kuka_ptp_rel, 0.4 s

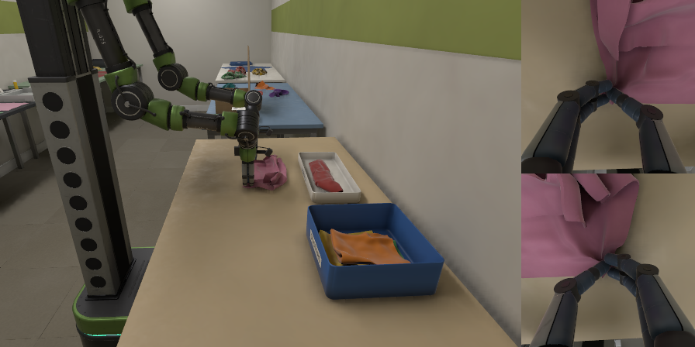R joints 0 8 75 40 -83 86, 505 -150 20, 0 0 -100, -2 -100 0, 0, tips 0 -6 145, 12 3 146, -12 5 146. L joints -9 14 67 41 -82 84, 524 80 21, 0 0 -100, -15 -99 0, 0, tips 0 7 145, 12 -3 145, -12 -4 146. Torso joints 732. Base. Camera 497 -1219 524, 4 91 -40, 100 -5 0

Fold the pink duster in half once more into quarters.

R: PTP_REL {A1 -0.05, A2 -1.99, A3 9.62, A4 -0.07, A5 -4.49, A6 4.62}
L: PTP_REL {A1 -0.11, A2 -3.26, A3 11.56, A4 -0.73, A5 -3.57, A6 6.57}
L: GRIP(0.5)
